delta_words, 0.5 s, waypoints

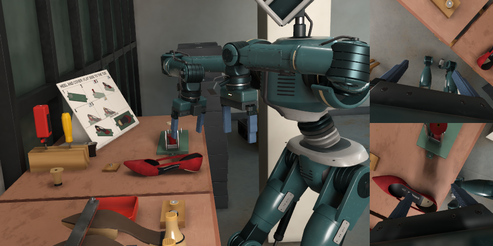R -13 388 1409, -14 98 17, 79 1 61, 95. L 128 313 1100, 1 100 0, -43 0 90, 110. Base. Camera 503, -1 25 97, 100 5 0

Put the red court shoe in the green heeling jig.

R right 13 near 40 tipaway 2 ccw 31 tipleft 3 L right 0 B500500500
